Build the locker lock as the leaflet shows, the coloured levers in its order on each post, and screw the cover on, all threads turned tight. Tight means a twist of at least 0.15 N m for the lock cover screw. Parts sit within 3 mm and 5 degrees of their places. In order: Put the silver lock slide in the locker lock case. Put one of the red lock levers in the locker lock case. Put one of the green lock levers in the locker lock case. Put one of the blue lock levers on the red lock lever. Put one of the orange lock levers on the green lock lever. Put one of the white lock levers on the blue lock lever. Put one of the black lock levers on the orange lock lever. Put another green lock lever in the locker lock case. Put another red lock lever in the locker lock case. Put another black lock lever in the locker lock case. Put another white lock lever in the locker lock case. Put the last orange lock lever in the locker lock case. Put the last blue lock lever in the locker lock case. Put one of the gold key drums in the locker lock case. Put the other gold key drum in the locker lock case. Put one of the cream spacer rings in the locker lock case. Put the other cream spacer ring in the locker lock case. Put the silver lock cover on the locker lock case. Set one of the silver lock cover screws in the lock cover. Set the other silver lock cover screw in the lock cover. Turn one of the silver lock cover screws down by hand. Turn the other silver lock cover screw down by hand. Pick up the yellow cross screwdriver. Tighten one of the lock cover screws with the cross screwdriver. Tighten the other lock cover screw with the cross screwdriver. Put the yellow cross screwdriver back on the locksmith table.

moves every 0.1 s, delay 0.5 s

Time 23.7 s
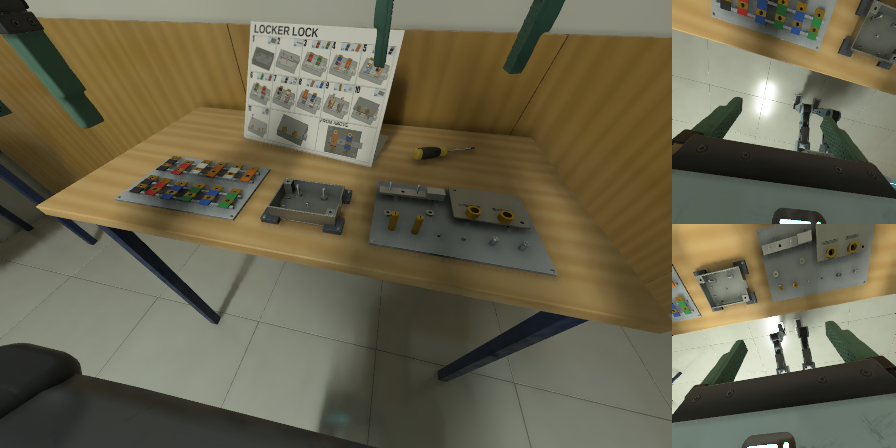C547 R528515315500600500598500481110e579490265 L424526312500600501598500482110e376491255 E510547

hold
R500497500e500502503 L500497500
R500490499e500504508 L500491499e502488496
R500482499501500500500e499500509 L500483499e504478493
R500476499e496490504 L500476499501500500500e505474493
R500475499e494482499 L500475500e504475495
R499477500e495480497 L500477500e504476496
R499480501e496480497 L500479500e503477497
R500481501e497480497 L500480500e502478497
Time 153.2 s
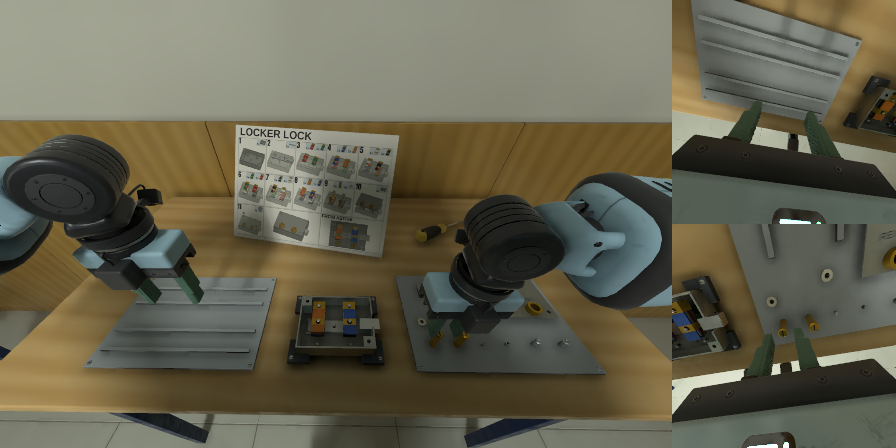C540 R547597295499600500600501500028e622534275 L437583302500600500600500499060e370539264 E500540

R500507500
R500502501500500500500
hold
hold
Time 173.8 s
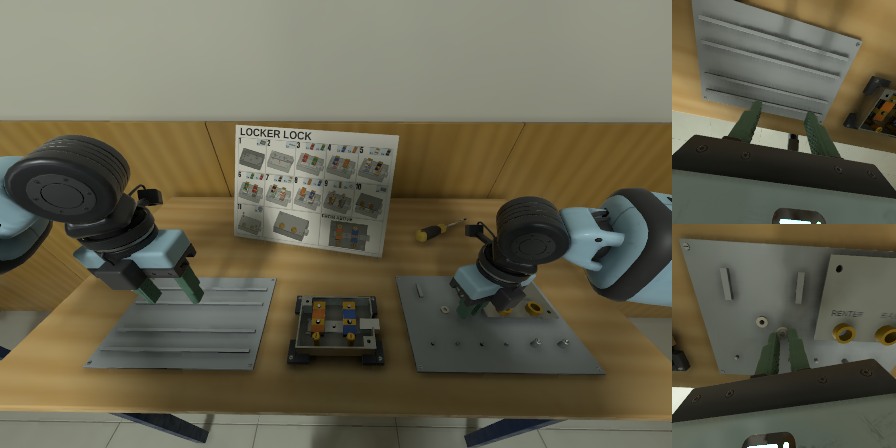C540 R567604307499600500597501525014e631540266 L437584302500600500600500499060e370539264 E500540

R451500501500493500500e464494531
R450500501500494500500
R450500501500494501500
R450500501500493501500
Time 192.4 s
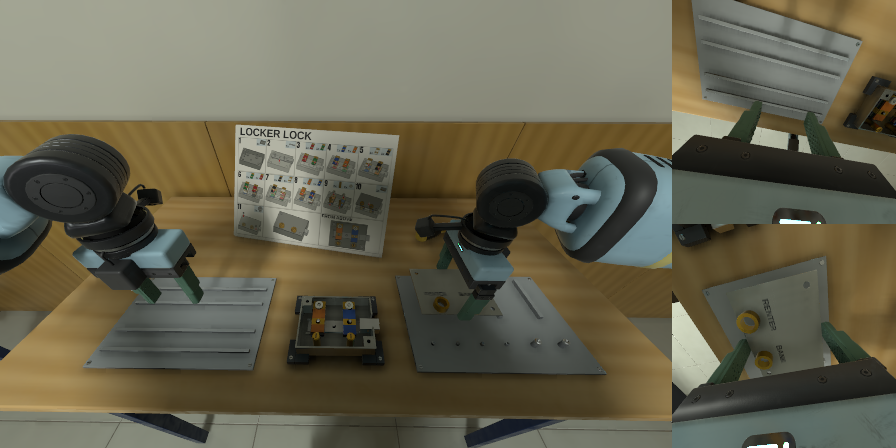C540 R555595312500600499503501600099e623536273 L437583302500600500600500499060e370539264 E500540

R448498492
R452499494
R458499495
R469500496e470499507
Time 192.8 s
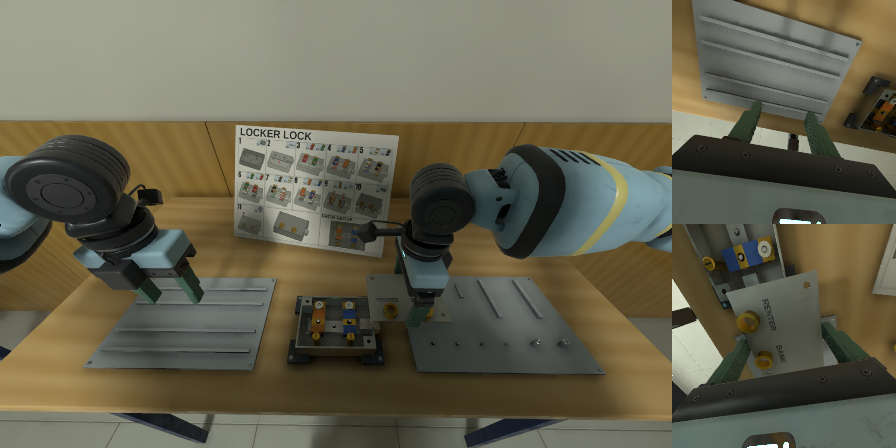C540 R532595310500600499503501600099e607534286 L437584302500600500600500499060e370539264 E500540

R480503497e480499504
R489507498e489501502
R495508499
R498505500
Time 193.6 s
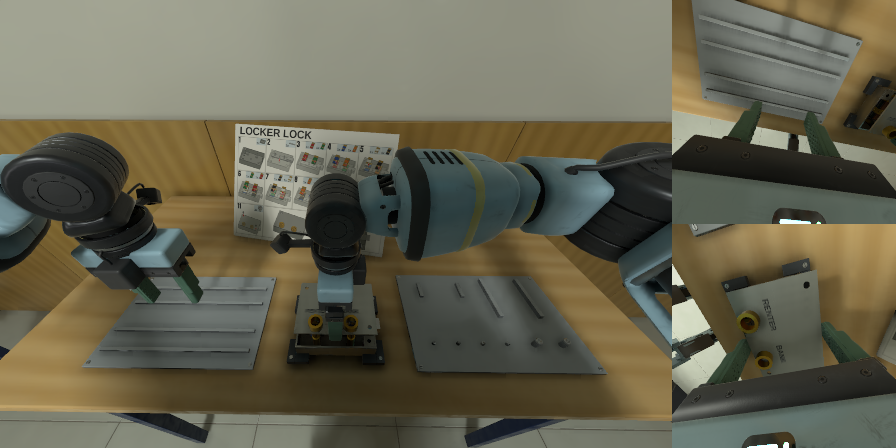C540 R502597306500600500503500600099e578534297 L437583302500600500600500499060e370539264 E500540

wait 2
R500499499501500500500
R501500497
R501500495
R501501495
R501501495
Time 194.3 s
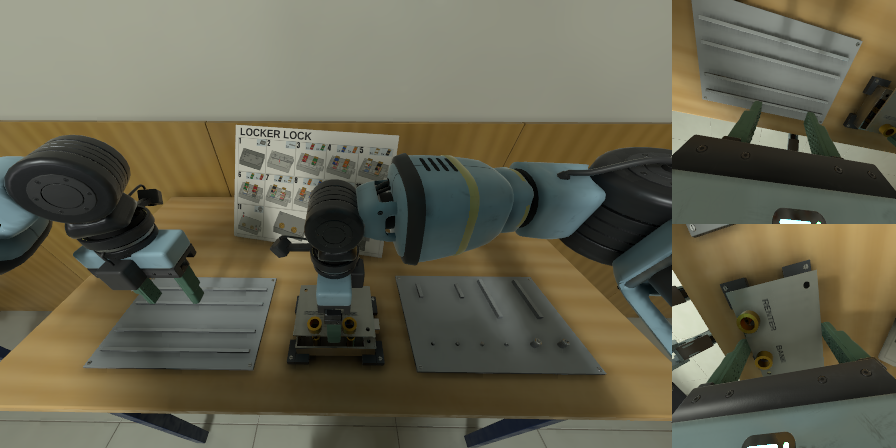C540 R502598306500600499503501600099e577535297 L437584302500600500600500499060e370539264 E500540

R501502496501499500500
R500503498
R500504499500500500500
R500504499
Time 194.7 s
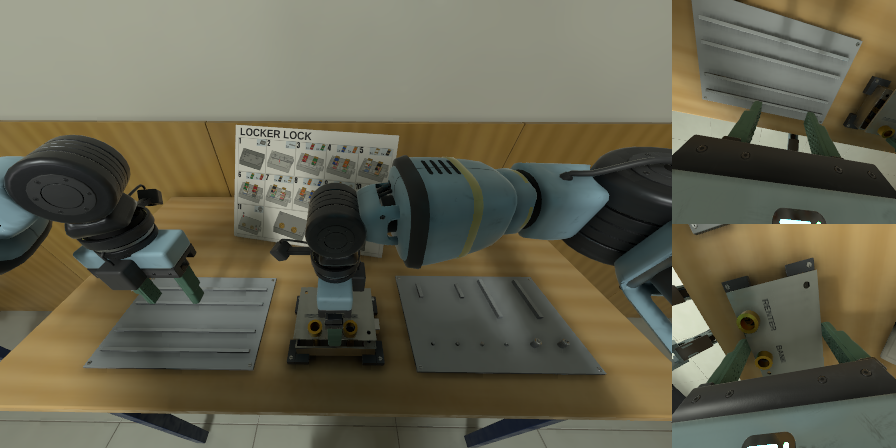C540 R502599305500600500503500600099e578534297 L437584302500600500600500499060e370539264 E500540

R500504500
R500504500
R500504500
R500503500
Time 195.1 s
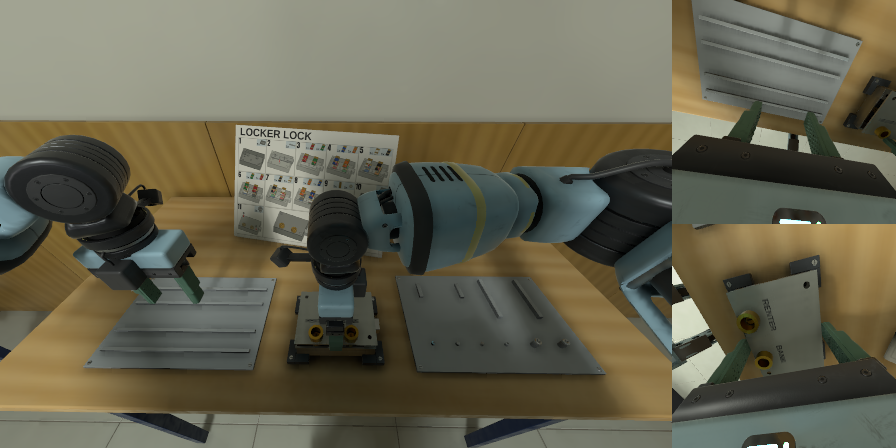C540 R502600303500600501502499600099e578535297 L437584302500600500600500499060e370539264 E500540

hold
hold
hold
R500501500500500500510
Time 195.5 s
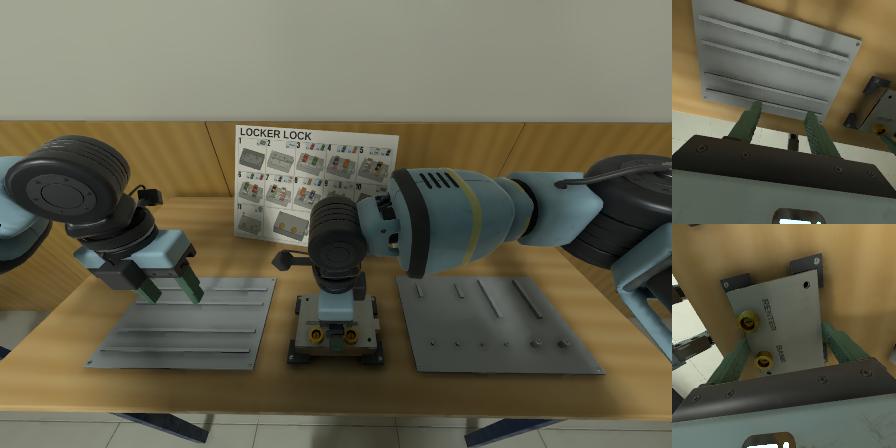C540 R502603303500600501502499600099e578537297 L437584302500600500600500499060e370539264 E500540

hold
hold
hold
R500495500
R502487499
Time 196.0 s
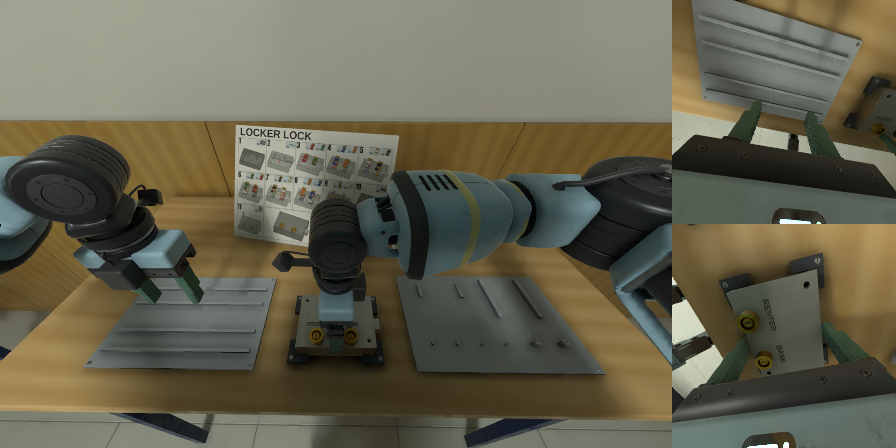C540 R502603303500600501502499600099e578537297 L437584302500600500600500499060e370539264 E500540

R507483499
R516486499500499500500
R527490498500497500460
R537495497500496500460e537494489
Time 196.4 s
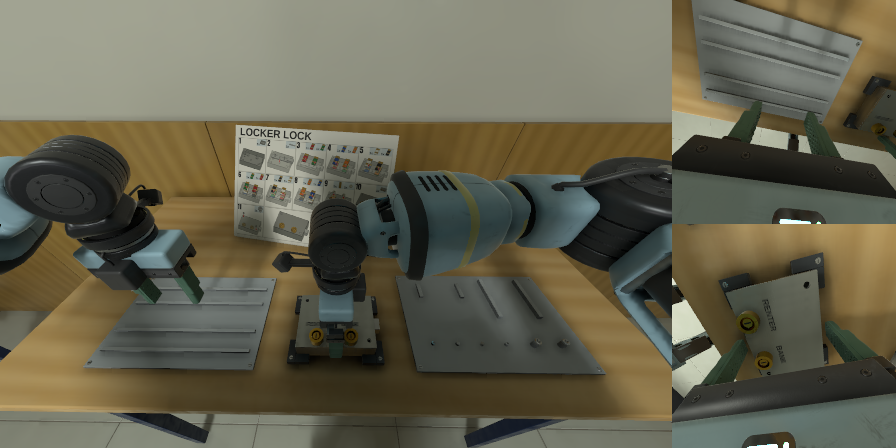C540 R502603303500600501502499600109e578537297 L437584302500600500600500499060e370539264 E500540

R544499496500496500460
R548500495500496500460
R551501494499496499460
R551499495499496499460
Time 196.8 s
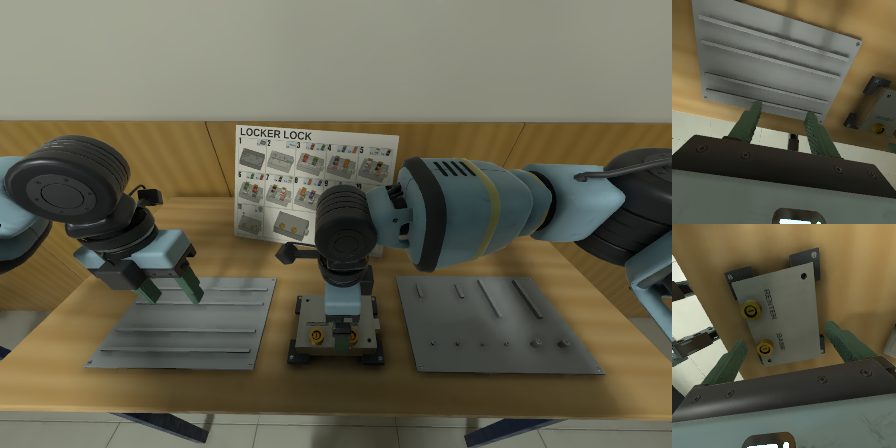C540 R506598303500600501501499600109e582534296 L437584302500600500600500499060e370539264 E500540

R551499495500496500472e545501470
R551499495500496500500e544501465
R551499495500496499500e541504463
R551499495500496499500e537506461
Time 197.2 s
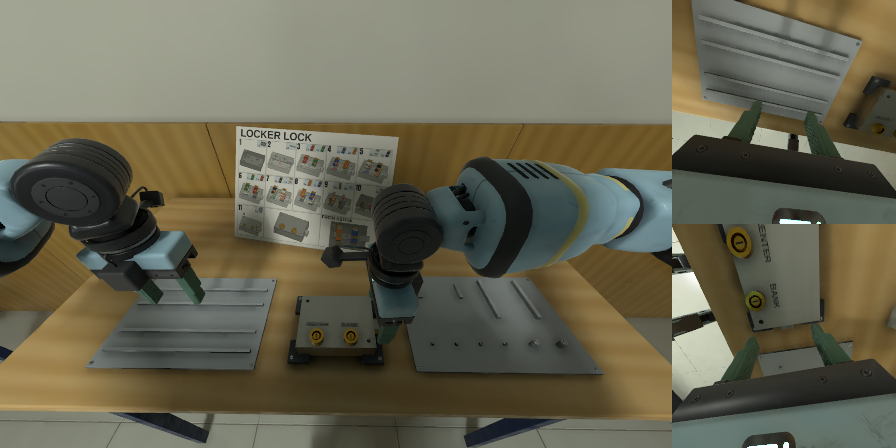C540 R524597301499600501495499600066e600534290 L437585303500600500600500499060e370539264 E500540

R551500495499495499500e535508459
R551499495499495499500e531508457
R551499496500496500500e527508456
R551499496500496500500e523508456
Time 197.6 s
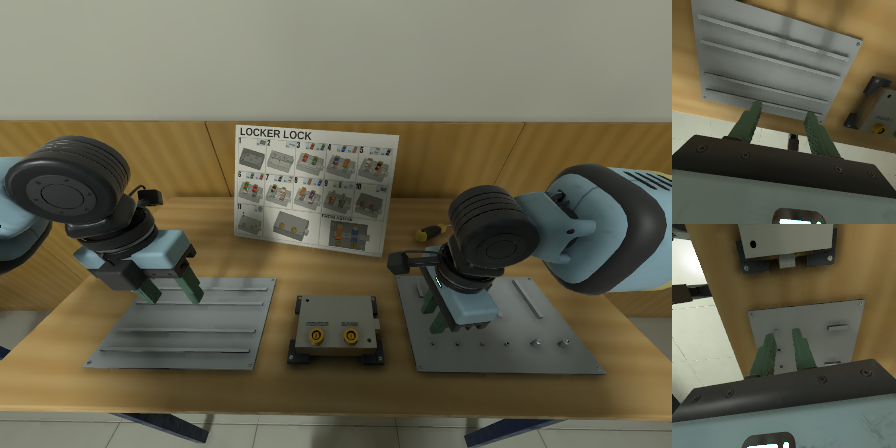C540 R549596298499600501488499599024e625535272 L437583302500600500600500499060e370539264 E500540

R545501496500496499500e517508462
R538503496500497499500e512507468
R528507497500498499500
R517511499
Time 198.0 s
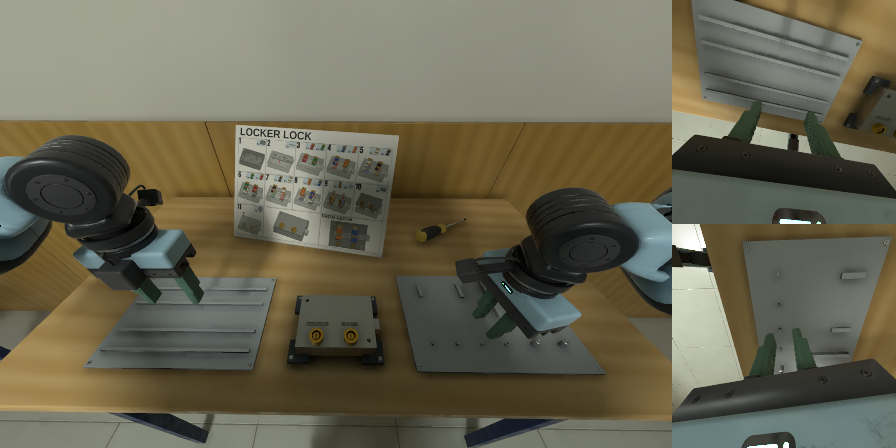C540 R572596296499600500481500598024e639539252 L437584302500600500600500499060e370539264 E500540

R509514500500499500500
R504514500
R501511499
hold
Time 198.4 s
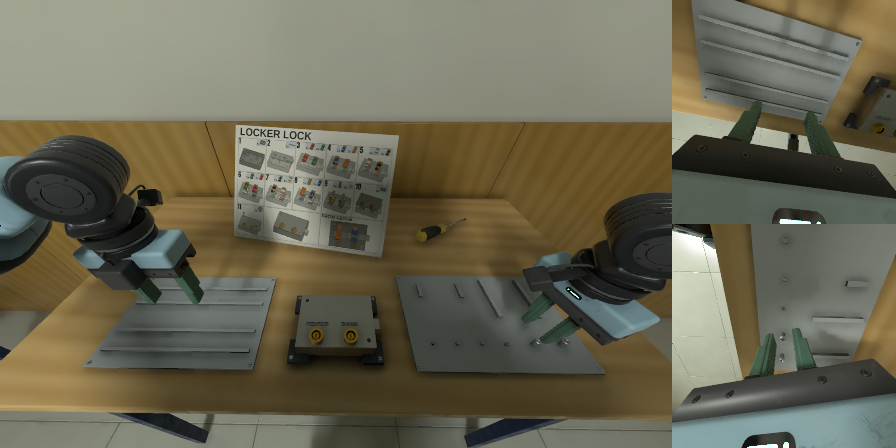C540 R589596294499600500476500597024e644542240 L437584302500600500600500499060e370539264 E500540

hold
hold
hold
hold
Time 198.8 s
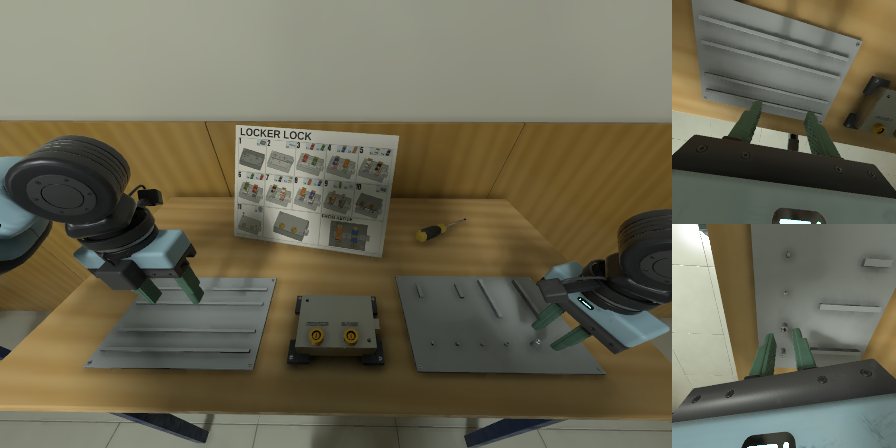C540 R594602293499600500475500597024e645544236 L437584302500600500600500499060e370539264 E500540

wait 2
R499505501
R498509502
R499509501
R500507500
R500505500
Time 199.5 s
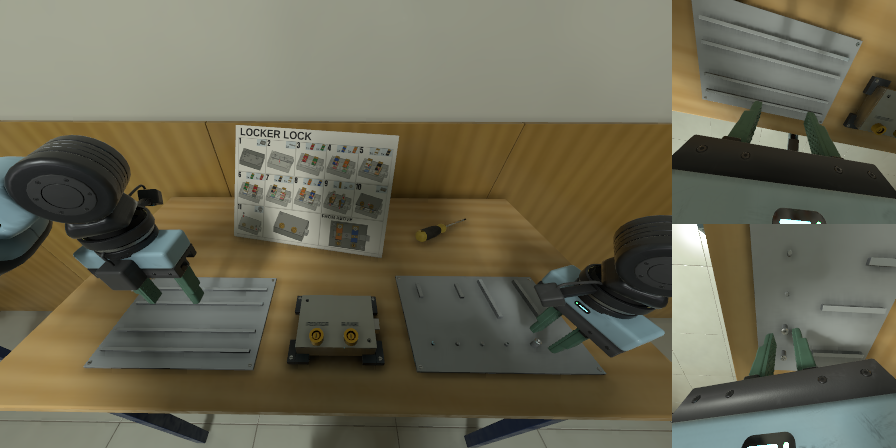C540 R594603293500600500475500597024e645544236 L437584302500600500600500499060e370539264 E500540

hold
hold
R500500500499500500482
hold
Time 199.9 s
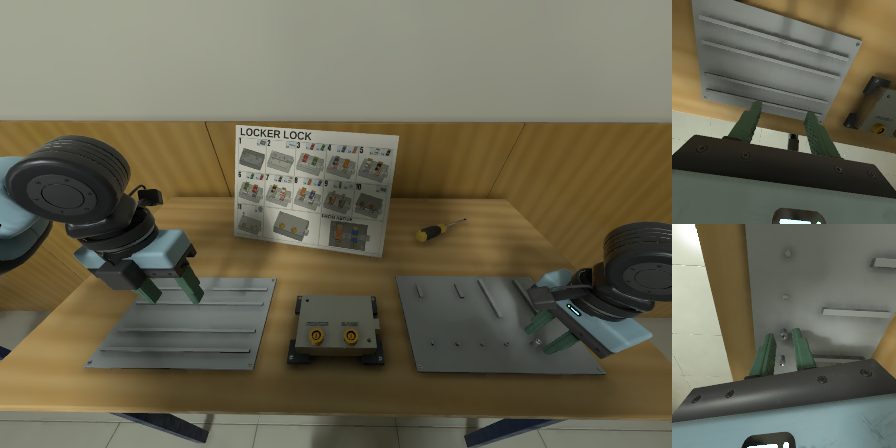C540 R593606294500600500475500597024e645545237 L437584302500600500600500499060e370539264 E500540

hold
hold
R500498500
R500489500
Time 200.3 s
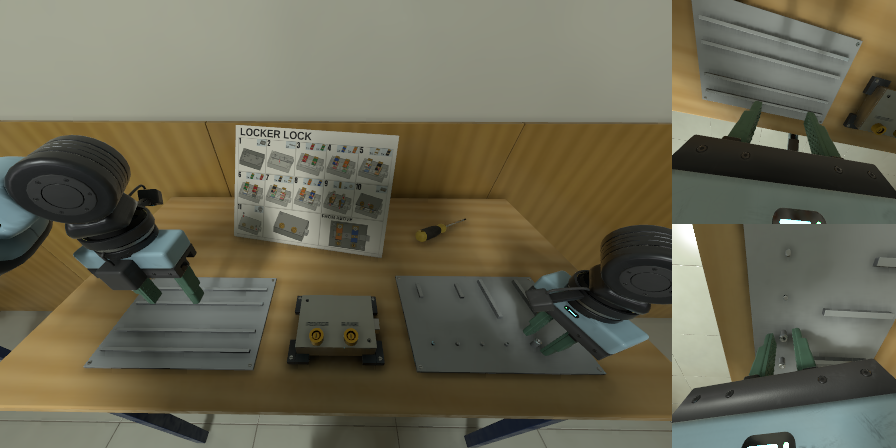C540 R593607294500600500475500597024e645545237 L437584302500600500600500499060e370539264 E500540

R499478500
R495472500501500500500
R490473501
R479482503
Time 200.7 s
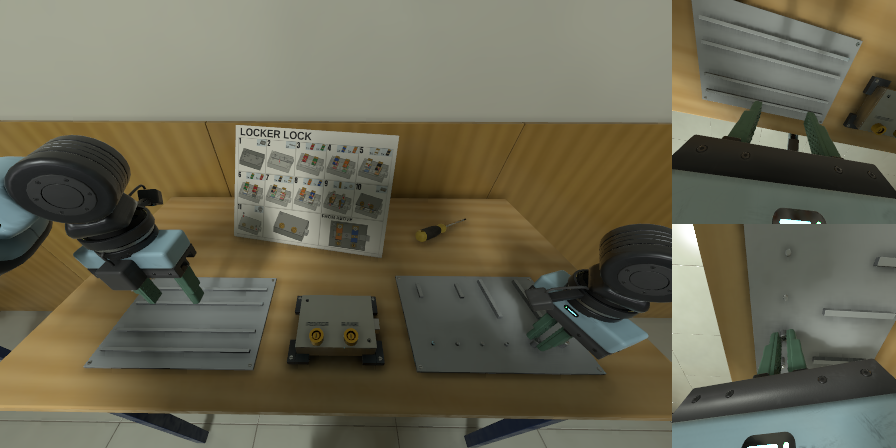C540 R593607294500600499475501597009e645545237 L437584302500600500600500499060e370539264 E500540

R468492506e490489531
R457498508e483488540
R450499509e476488545
R446500509e471490549
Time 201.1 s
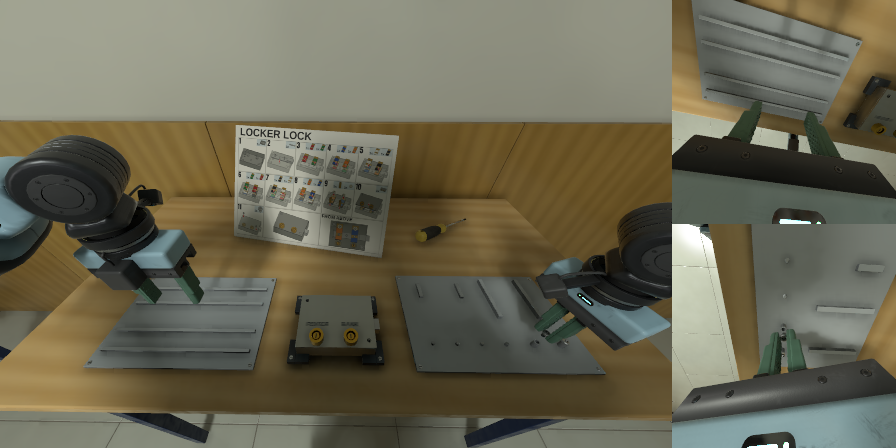C540 R592597294499600500475500597009e645543237 L437584302500600500600500499060e370539264 E500540

R446500509500501500500e467491548
R446500510e463492546
R447500509500500501500e461493541
R446501509e458494538
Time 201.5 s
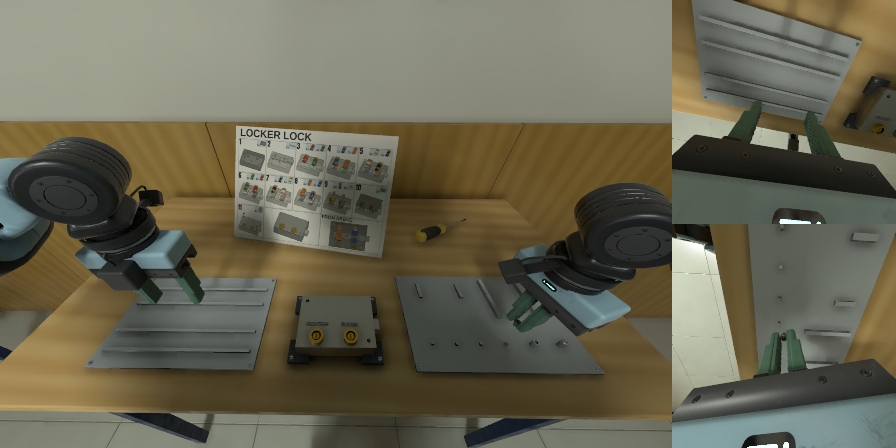C540 R573594297500600500475500597009e637538255 L437584302500600500600500499060e370539264 E500540

R446500509
R447500509
R446500510
R446500510e450496524
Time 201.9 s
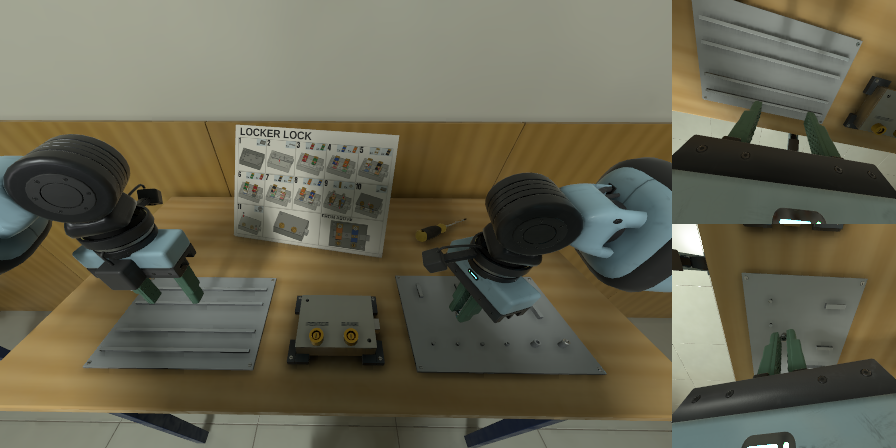C540 R553593301501600500476500597009e626534270 L437583302500600500600500499060e370539264 E500540

R447500509500501501500
R446500509
R448501509
R453500509e453501508
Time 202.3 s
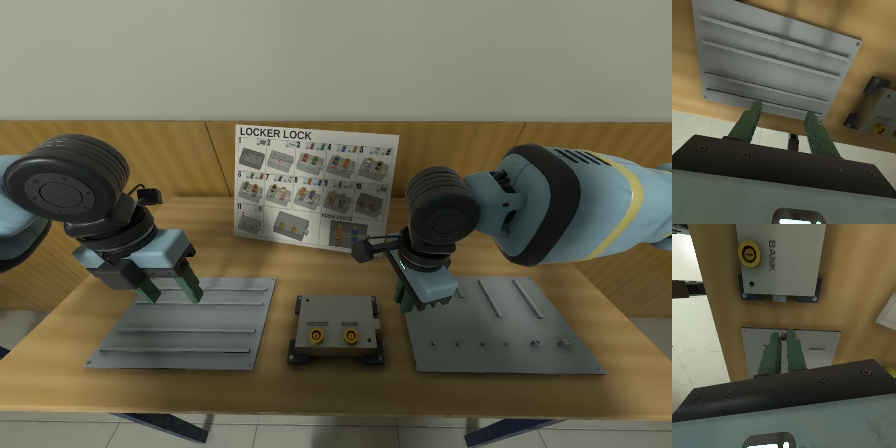C540 R526594306500600500476500597009e601533289 L437583302500600500600500499060e370539264 E500540

R460500507e459498504
R471503505e471502502
R481508504
R490512502
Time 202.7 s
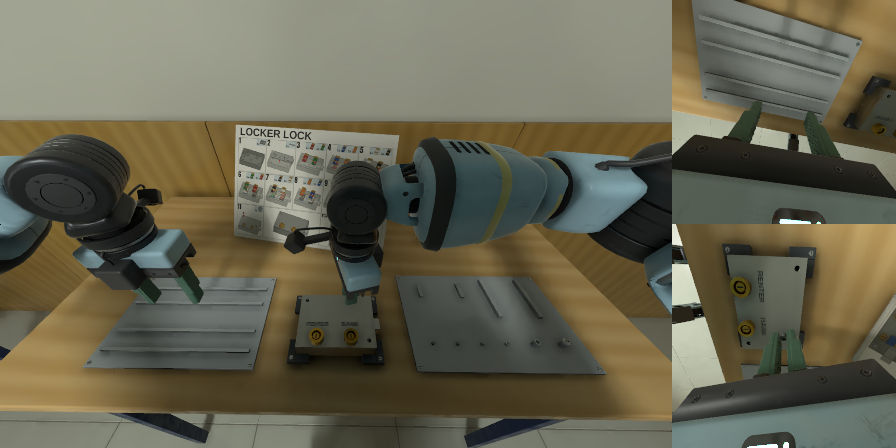C540 R506594310500600499476501597009e584532295 L437583302500600500600500499060e370539264 E500540

R496511501
R499507501
R500503500
hold
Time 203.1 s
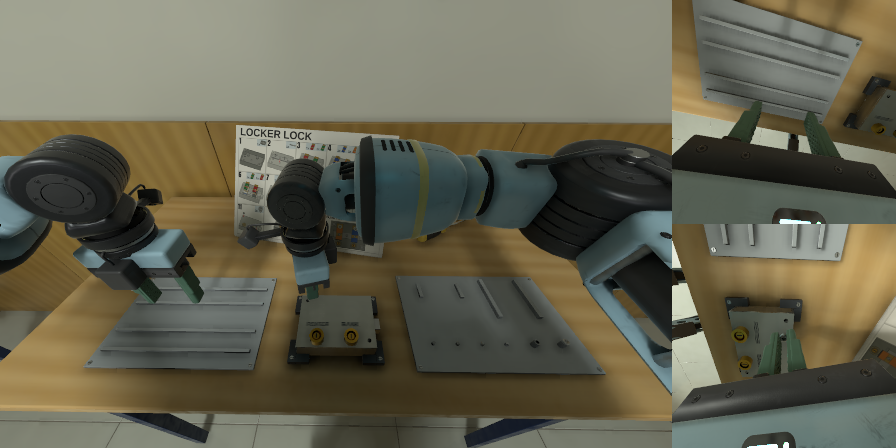C540 R490595313500600500476500597009e566533298 L437584302500600500600500499060e370539264 E500540

hold
hold
hold
hold
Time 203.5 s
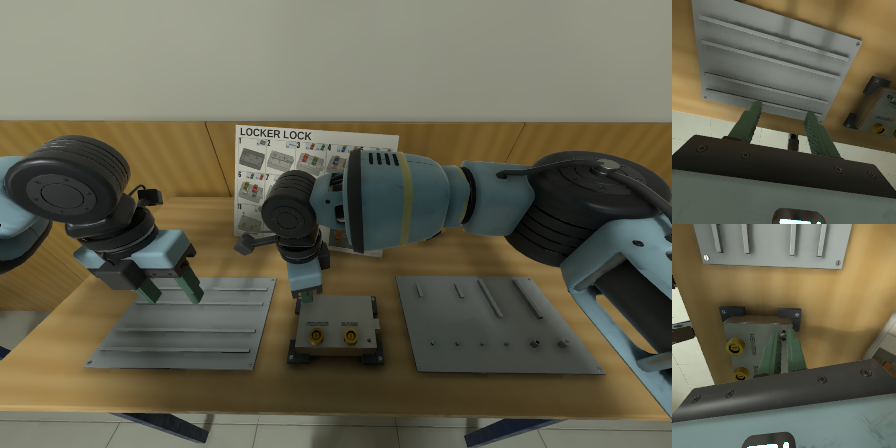C540 R488599313499600500476500597009e563536298 L437584302500600500600500499060e370539264 E500540

R500501500
R500502500500500499500
R500504500
R500504500
R500504500
R500504500
R500503500
hold
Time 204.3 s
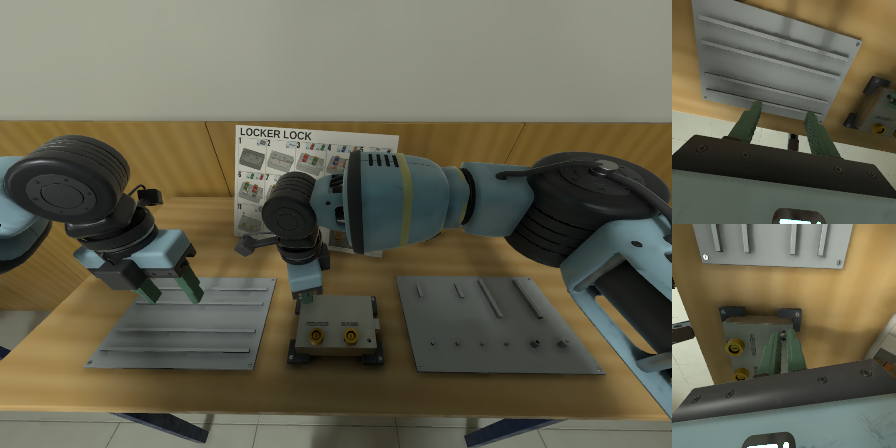C540 R488599313500600500476500597009e563536298 L437584302500600500600500499060e370539264 E500540

hold
hold
R500501500501523500500
R500501500501546500500e500493499
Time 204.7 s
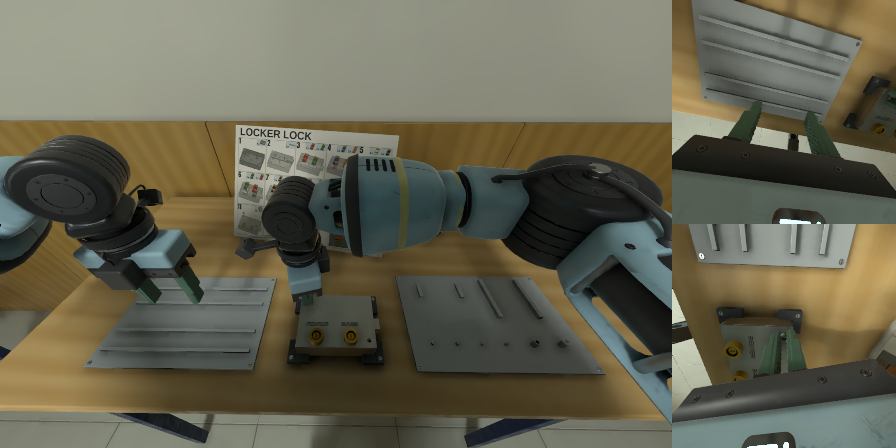C540 R488601313500600500476500597009e563537298 L437584302500600500600500499060e370539264 E500540

R500501500500553500500
R500501500500551500500
R500501500500539500500
R500501500500526500500e498497500
R500501500500519500500
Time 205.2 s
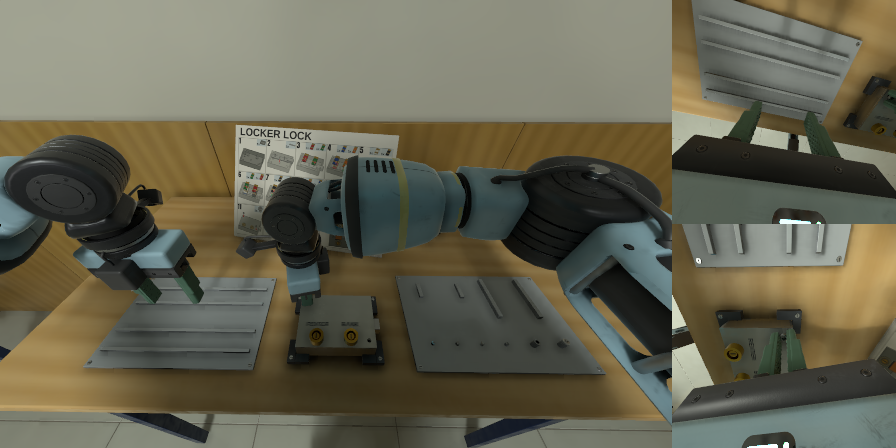C540 R488601313500600500490500600009e563537299 L437584302500600500600500499060e370539264 E500540

R500501500500518500500
R500501500500518500500
R500501500500520500500
R500501500500533500500e499495499
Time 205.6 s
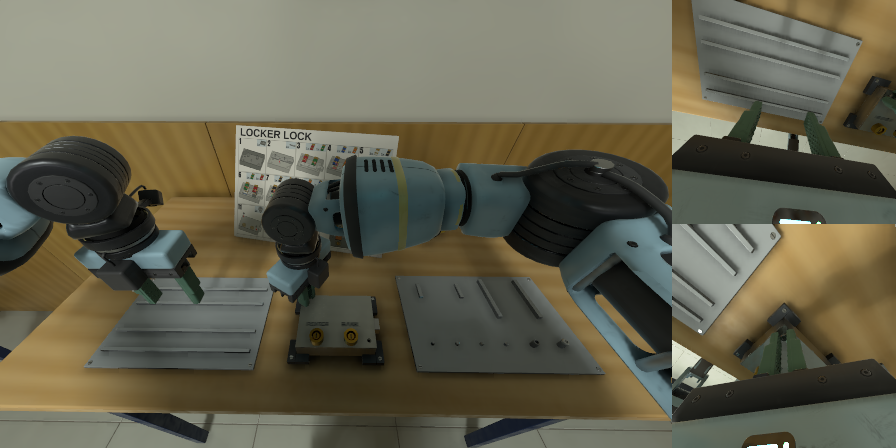C540 R488601313500600501561499579009e562535298 L437584302500600500600500499060e370539264 E500540

R500501500500546500500
R500501500500552500500e499494499
R500501500500554500500
R500501500500554500500e499493499
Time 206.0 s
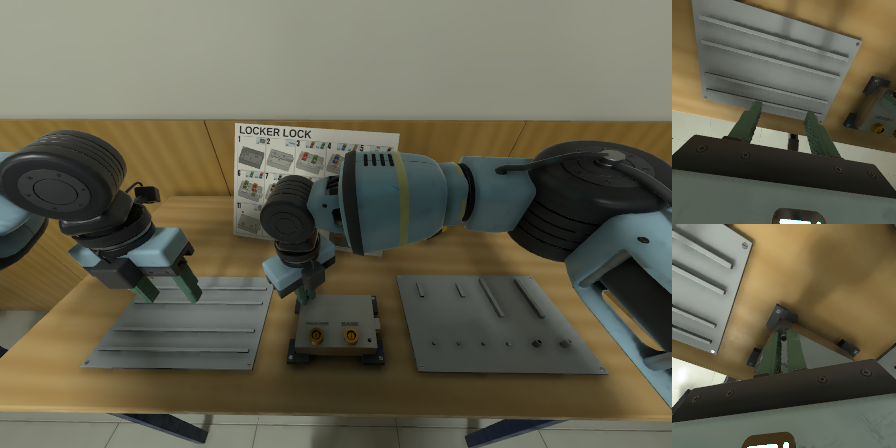C540 R488600313500600501581499559009e562533298 L437582302500600500600500499060e370538264 E500540

R500501500500555500500
R500501500500555500500
R500501500500554500500e499492498
R501501500500554500500
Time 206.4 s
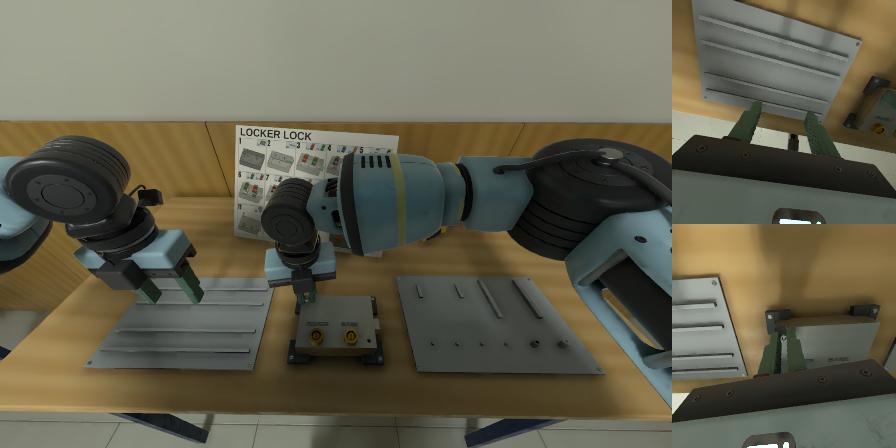C540 R488601313500600500600500494009e561532298 L437583302500600500600500499060e370539264 E500540

R501501500501550500500
R501501500500532500500
R500501500500511500500
hold
